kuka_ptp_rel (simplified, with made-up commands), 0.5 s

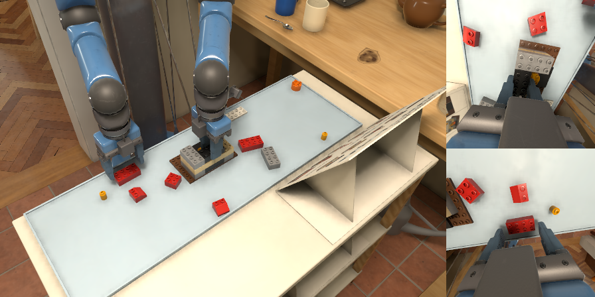R joints 15 -12 107 0 -95 -16, 347 -290 54, 0 -1 -100, 1 -100 1, 73. L joints -40 21 71 0 -92 -50, 451 -97 76, 0 0 -100, -100 0 0, 30. Torso joints 785. Base. Camera 973 -502 804, -51 44 -74, 63 78 3

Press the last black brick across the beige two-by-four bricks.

R: PTP_REL {A1 0.05, A2 0.25, A3 -0.23, A4 0.01, A5 -0.11, A6 -0.05}
L: PTP_REL {A1 0.09, A2 0.46, A3 -2.66, A4 0.03, A5 2.12, A6 -0.09}
L: GRIP(1.3)
